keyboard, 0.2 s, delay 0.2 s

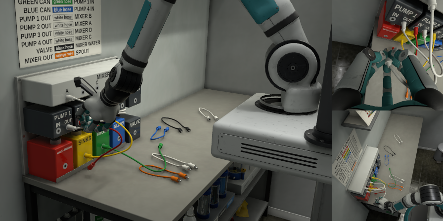R -225 388 1120, -51 69 52, 85 29 44, 12, tips 0 -12 146, 12 -3 147, 9 12 146, -10 12 146, -12 -4 145. Base. Camera 641, 1 29 96, 100 -3 0

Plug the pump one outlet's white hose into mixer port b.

> d20 r17 w45 k2 e5 j7 z6
